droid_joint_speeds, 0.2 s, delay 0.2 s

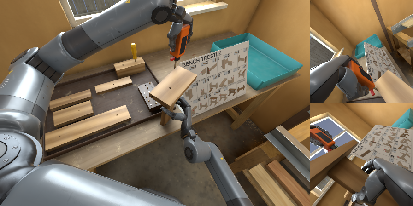R joints -6 19 -33 101 -144 -7 -113, 488 64 1005, 38 93 2, 93 -38 1, 63, tips 17 8 124, 27 87 125, 6 87 125, -16 88 121. L joints 60 52 -38 116 63 -82 36, 589 73 1221, 3 -2 -100, -87 50 -4, 35, tips 16 -18 123, 26 -70 125, 6 -71 125, -14 -63 121. Torso joints 753. Base. Camera 120 21 1499, 57 17 -80, 29 -96 0

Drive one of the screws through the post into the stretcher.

[0.00, 0.00, 0.00, 0.00, 0.00, 0.00, 0.00, 0.50, 0.000, 0.000, 0.000, 0.000, 0.005, 0.002, 0.000, 0.000, 0.000, 0.000, 0.000, 0.000, -0.05, 0.06, 0.06, 0.03, 0.04, 0.01, -0.04, 0.78, 0.000, 0.000, 0.000, 0.000, 0.000, 0.000, 0.000, 0.000, 0.000, 0.000, 0.000, 0.000, 0.000, 0.000, 0.000, 0.00]
